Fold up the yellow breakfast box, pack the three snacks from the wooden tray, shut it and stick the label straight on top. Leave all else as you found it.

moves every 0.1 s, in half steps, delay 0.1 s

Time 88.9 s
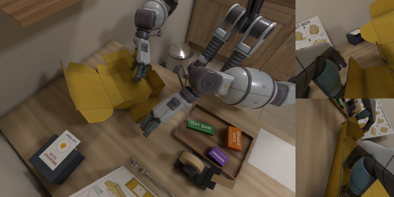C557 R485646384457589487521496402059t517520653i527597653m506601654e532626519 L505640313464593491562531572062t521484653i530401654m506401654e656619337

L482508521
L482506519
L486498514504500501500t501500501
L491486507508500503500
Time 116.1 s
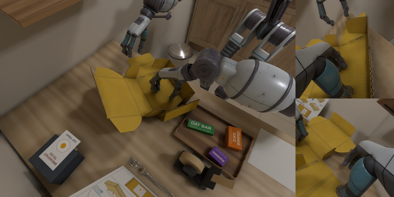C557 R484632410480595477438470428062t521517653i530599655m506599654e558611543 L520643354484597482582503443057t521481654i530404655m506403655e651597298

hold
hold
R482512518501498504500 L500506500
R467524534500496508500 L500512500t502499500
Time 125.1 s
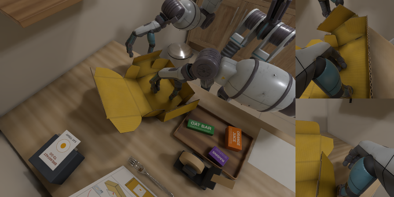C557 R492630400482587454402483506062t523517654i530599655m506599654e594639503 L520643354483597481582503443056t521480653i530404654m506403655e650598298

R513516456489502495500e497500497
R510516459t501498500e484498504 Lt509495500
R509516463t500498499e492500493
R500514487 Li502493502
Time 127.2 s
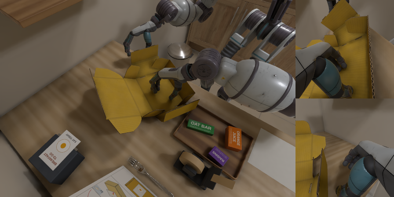C557 R487636409484584448401487508063t521516653i530599655m506599654e593635518 L520643353483597481582503443056t521480653i530404654m506403655e650598298

R454514480488458484500t500493500i500507500m500507500 L500496500501498498500t509503500i502485501m500494500
R439512481484450478500t500490500i500510500m500510500 L496462505504486493500t508510500i502481500m500491500
R445510483482450478500t500489500i500511500m500511500 L496430511507474490500t503516500i500487499m500490500
R450506485481450480500t500489500i500511500m500511500e379428540 L500416513509460484500t494515500i498496499m500489500
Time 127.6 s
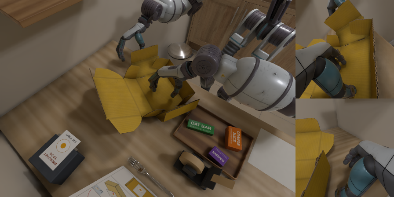C557 R480638405509580440402497482080t521508653i530608655m506608654e576628527 L519638354488598482585501448074t530485653i532386655m506396655e649598298

R451508483483450480500t500489500i500510500m500510500e403452497 L505422512510452480500t492513500i498498500m500489500
R448512480481450480500m500507500e414470461 L516436517513446477500t493510500i499497500m500490500
R447514475481450480500e414478438 L530450526514444475500
R461510484486466485500e437484452 L544478532512444474500i500499500
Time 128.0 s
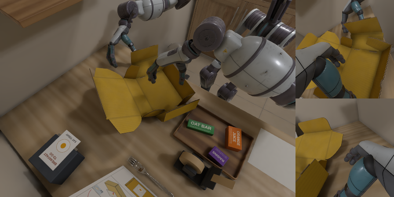C557 R471640401542569440415506448104t521496653i530620655m506620654e554617528 L523623357506599490598492480100t522502653i530381654m506382655e640598301

Re472492475 L550506536512444474500
L542548527508458481500
R504500501500500500500 L525578514504476489500
L511570505502490494500
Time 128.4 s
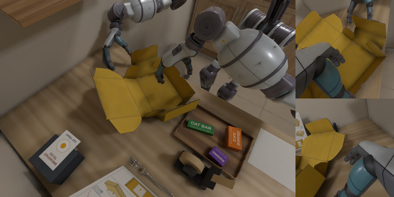C557 R468640400551564442421508439105t521495653i530620655m506620654e546615522 L532627364522598502597478511102t522503653i530381654m506381655e637603307

L502534501
hold
hold
hold
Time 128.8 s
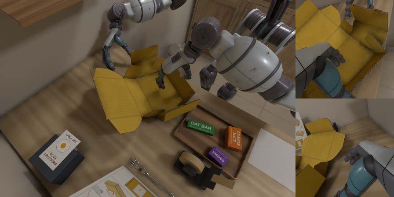C557 R468640399551564443421508439105t521495653i530620655m506620654e546615521 L532633364524597503596476514102t522503653i530381654m506381655e640607309

hold
R502502501 L500504500
R504500501
R505500504
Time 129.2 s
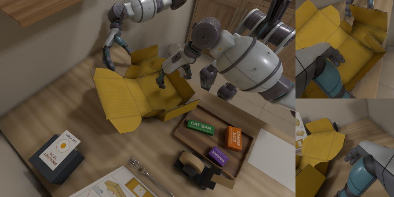C557 R468640399551564443421508439105t521495653i530620655m506620654e546615521 L532633364524597503596476514102t522503653i530381654m506381655e640607309

hold
hold
hold
R503504490 L499524502e504502499
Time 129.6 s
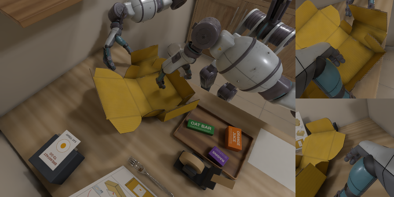C557 R469640400551564443421508439105t521495653i530620655m506620654e547615522 L532633364523597503596476514102t522503653i530381654m506381655e640607309

R508508481 L501542504
R511510476 L501544504
R509508478500498500500 L501528502
R509508478 L500520500
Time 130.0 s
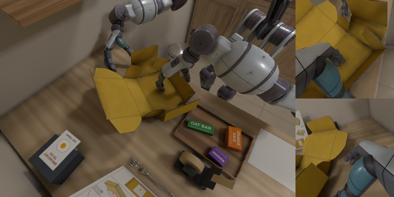C557 R471641396551564443422508438105t521495653i530620655m506620654e547616520 L532640365524597503596476514102t522503653i530381654m506381655e641608310

R508508480 L502524501
R506508487 L502530501
L504536499
L504536499i500498500m500497500
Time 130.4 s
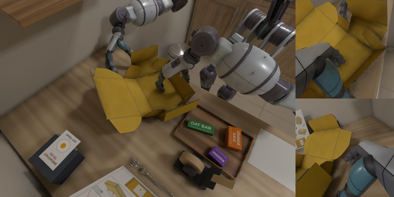C557 R472642393552564443422508438105t521495653i530620655m506620654e547617518 L532641365520598503597480514100t521504653i530383655m505384654e643608310

Li500497500m501495500
Lt500499500i500496500
R495502496 Lm501494501
Li501495500
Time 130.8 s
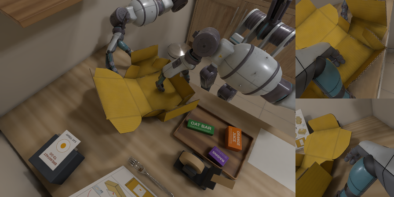C557 R473642393552564443422508438105t521495653i530620655m506620654e547617518 L532641365517598503597483514100t521504653i529383655m506383654e645609310

L502532499501500484500t500499500m501494501
R494502498 Li501494499
R490502497 Lm500494501
Li501493499m500493501
R493502496 Lt499499500
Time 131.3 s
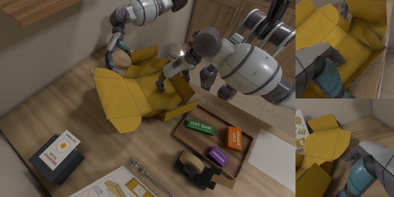C557 R472642393552564443422508438105t521495653i530620655m506620654e547617518 L532641365517598503597483514100t522503653i529383655m506383654e645609310

hold
Lt499500500i502492498m500492500
Lt501494500
Lt503485501i501495499m500496500
Lt501488502i501496500m500496501
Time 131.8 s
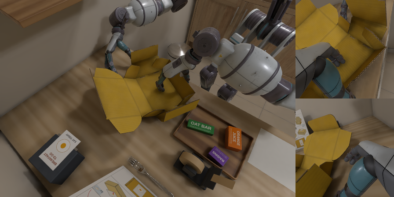C557 R472642393552564443422508438105t521495653i530620655m506620654e546617517 L532641365517598503597483514097t522499653i530382655m506382654e645609310

Lt500487501
Lt499487501
Lt498487500
Lt498487500i501497500m500496501
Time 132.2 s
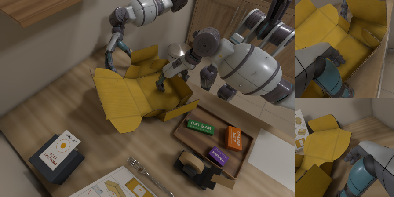C557 R472642393552564443422508438105t521495653i530620655m506620654e546617517 L532641365517598503597483514079t522483655i529383655m506383654e645609310

Lt499487499
Lt500487499
hold
hold
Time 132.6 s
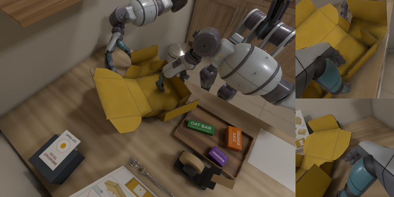C557 R472642393552564443422508438105t521495653i530620655m506620654e546617517 L532641365517598503597483514064t521468654i529384655m506383654e645609310

hold
hold
Lt502488498
hold
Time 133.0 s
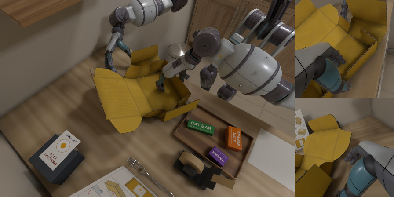C557 R472641393552564443422508438105t521495653i530620655m506620654e546617517 L532641365517598503597483514061t521465654i529384655m506383654e645609310

hold
Li501498500m500498501
hold
hold
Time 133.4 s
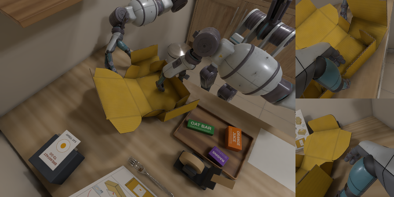C557 R472641393552564443422508438105t521495653i530620655m506620654e546617517 L532641365517598503597483514056t522459653i529383656m506383654e645609310

hold
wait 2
R509508471496494501500 L501536498
R523512444491486503500
R537512434491480503500 L502538499
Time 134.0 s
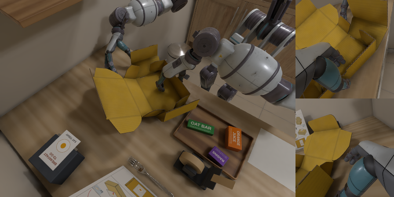C557 R472642391552563443423507437105t521495653i530620655m506620654e546617516 L532641365517599503597483514055t522459653i529384656m506383655e645609310

R539508447493480502500 L502540499
R552502474494482505500
R561496500494486505500i502501499
R560490510496494499500i502502499
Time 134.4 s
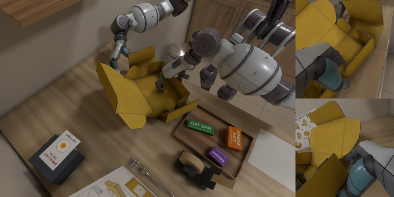C557 R481643382558561446431501428104t521495653i529619655m506620654e548620510 L531641364516599503597484515055t523458653i528382655m505382654e645609310

R552490508499500489500
R541492502503508482500
R531494501505514478500t502500500i502498501 Li501500500
R519498500505510485500i502496501
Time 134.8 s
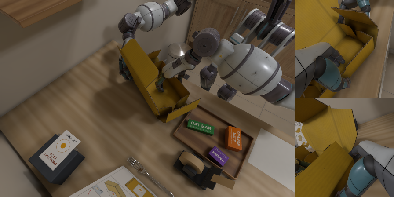C557 R492640384560557444430503428107t520495653i529624653m506620654e554622516 L531641364516599503598484515055t523457653i528382655m505382654e645609310

R509502499502504492500i501494502
Ri501493502m500497501
Rt503500500i501493502
Ri500492502m500496501
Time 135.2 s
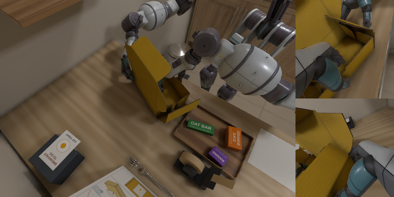C557 R494639384560555442427509433108t520496653i530624654m506623654e556622518 L531641364516599502598484515055t523457653i528382655m505382654e645609310

R502504499
Rt503501501i500492502
Rm500496500
Ri500492501 Lt501488497
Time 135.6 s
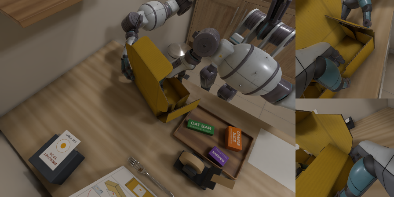C557 R494639384560555442427509433107t521495653i530623655m506622655e556622518 L531641364516599502598484515055t523457653i528382655m505382654e645609310

Rt502501500i500496501m500498500
Rt501506501i500495501 Li501500500
Rt501511501i499492501m500496500 Lm501500501
Rt501513502i500491502 Lt501492498
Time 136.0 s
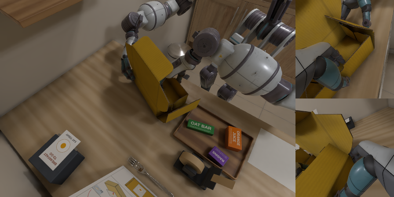C557 R494639384560554442427509432106t521496653i530623654m506622654e556622518 L531641364516599502598484515051t523453652i528381655m505381654e645609310

Rt501510501
Rt502504501i500494502m500497501
Rt502500500i500495501m500497500
Rt502499500m500498500
Rt502502500i500494501m501497500
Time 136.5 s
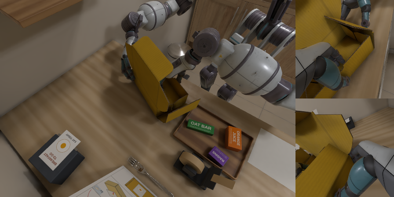C557 R494639384561554442427509432100t520502654i530623655m505622654e555622518 L531642365516599502598484515051t523453652i528381655m505381654e645609310

Rt502502500
Rt502500500i500495501
Rt502498500i500496501m500498500
R503504497501498496500t502497500i500497501
R502500494507496492500t502496500m500499500
R499496489511496485500i500497501
R498494487514494481500t502501501i500495501m500497501
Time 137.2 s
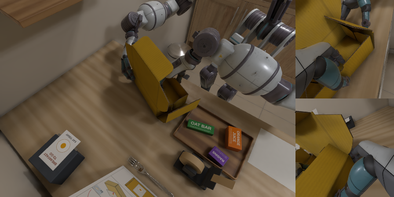C557 R494639384562554443428511432104t519500654i530624655m505623654e554622517 L531642365516599502598484515051t523452652i528381655m505381654e645609310

R498494487517494480500t502507501i500493501m500496501
R497492489519498479500t502512501i500490501m501494500
R499490491519502479500t502511501m501493500
R501490490519506479500t504509501
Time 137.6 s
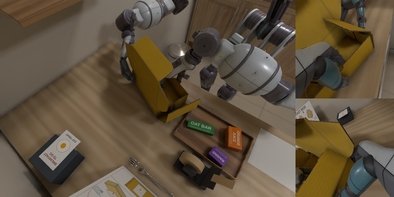C557 R494636382570551450431528433100t518502654i529621655m505623654e547618514 L531642365516599502598484515051t523453652i528381655m505381654e645609310

R504490489517512480500t506504501i500494502m500494501
R506492487514518483500t505499500i500497501m500495501
R510494486510524486500t508495500i500499500m500496500
R517500486503528497500t511496501m500495500
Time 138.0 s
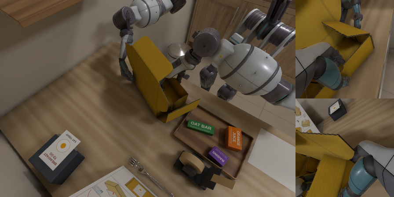C557 R493634381572548450431543442096t510506653i529619656m506625654e543616512 L531641365516599503598484515051t523453653i528381655m504382654e645609310

R521506487496528507500
R521510487496522507500t514501502i500499500m500495501
Rt514501502
Rt513500501i500501500
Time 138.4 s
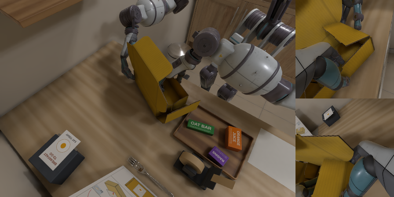C557 R494633381564548440423541451099t508500652i529618655m506621654e549619516 L532641365516599502597484515050t522453653i526383655m505383654e646609310

Rm500499500
R506508487500506500500t512501502
hold
Li502501501m500498501
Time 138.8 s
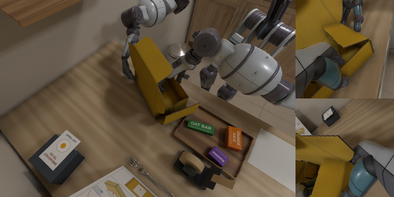C557 R495634380563548439422541452101t510498652i529619655m506620655e550619516 L532642365516599503598484515050t522453653i526380654m505385654e646609310

hold
Rt511501501
R505508491502502501500
R503508497499490502500
R501508502500478500500 L506538502
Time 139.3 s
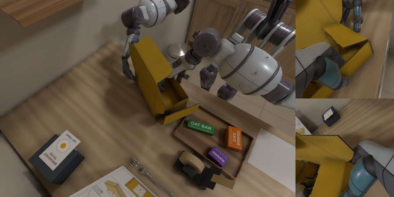C557 R495634380563548439423540451101t511498652i529619655m506620655e550619516 L532642365516599503598484515050t522452652i526380655m505385654e646609310

R494504505506472494500
R489498503512474487500
R488494498518482482500
R490494497519488481500
